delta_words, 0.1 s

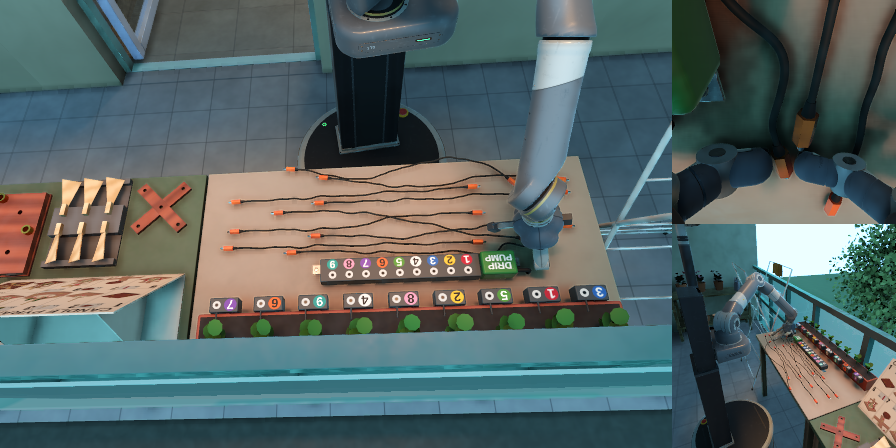R 423 1003 392, 35 94 0, 8 -3 100, 14, tips 0 -20 158, 30 124 157, 0 17 160, -30 125 157. Base. Camera 1009, -6 91 41, 100 7 0

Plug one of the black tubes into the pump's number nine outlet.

R down 1 tipnear 1 close 7t500503500i500500500m500495500r500500500 B500500500
